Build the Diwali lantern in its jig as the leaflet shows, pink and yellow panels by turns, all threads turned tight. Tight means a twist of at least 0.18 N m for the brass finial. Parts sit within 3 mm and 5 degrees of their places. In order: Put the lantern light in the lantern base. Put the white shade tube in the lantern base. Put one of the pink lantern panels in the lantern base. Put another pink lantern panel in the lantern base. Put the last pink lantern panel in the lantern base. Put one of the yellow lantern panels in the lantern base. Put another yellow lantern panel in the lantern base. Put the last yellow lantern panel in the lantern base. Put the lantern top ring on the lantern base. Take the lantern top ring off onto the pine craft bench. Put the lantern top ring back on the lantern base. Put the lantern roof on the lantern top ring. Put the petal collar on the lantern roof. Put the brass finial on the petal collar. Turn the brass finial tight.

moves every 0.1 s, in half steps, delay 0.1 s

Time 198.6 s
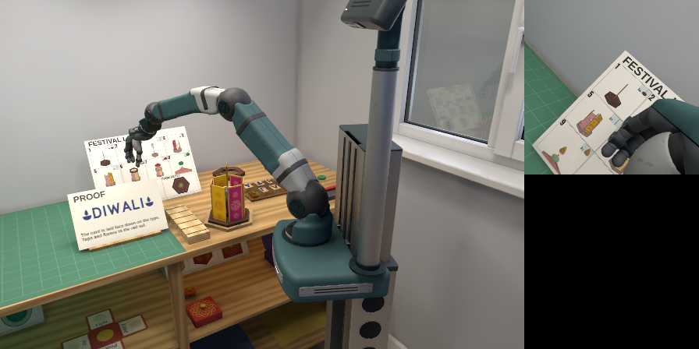C522 R381627610486599496431493572037t515521624i521573626m504573625e480562541

R515498526
hold
hold
R523496542498508501500
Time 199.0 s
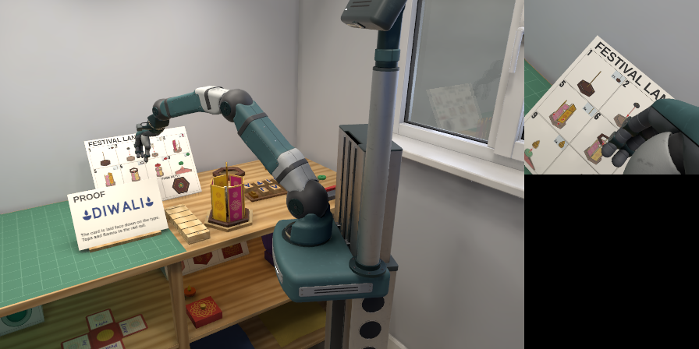C522 R385626618485599496436494576037t515521624i521573626m504573625e481563545

R544492581496518502500
R561492599497522504500
R564492598497522504500
R569490593497522504500
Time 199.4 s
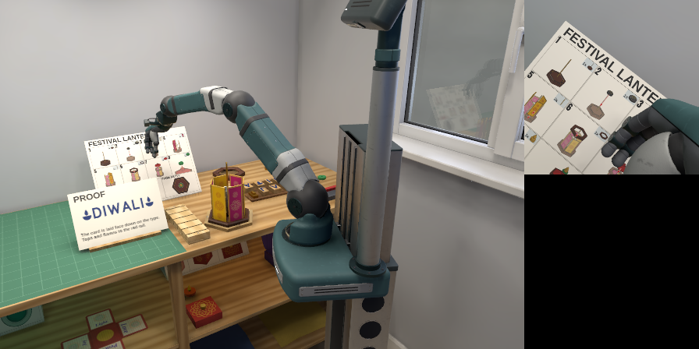C522 R393625631483599496444494583037t515521624i521573626m504573625e483566550

R571490594497522504500
R573490593497522504500
R576490590497522504500
R579490588497522504500
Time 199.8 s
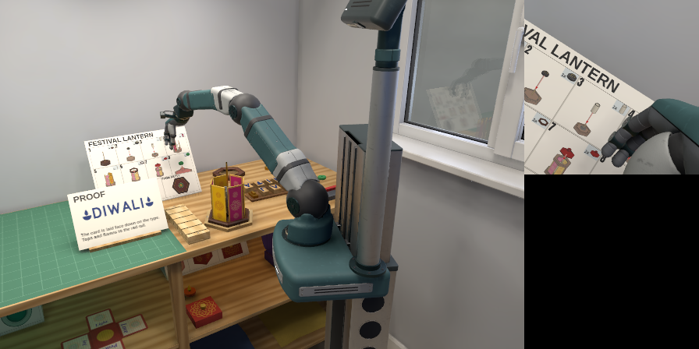C522 R407623650481598497458495591037t515521624i521573626m504573625e487569558

R582492584499522503500
R586492583499522503500
R588492579499522503500
R589494576499522503500
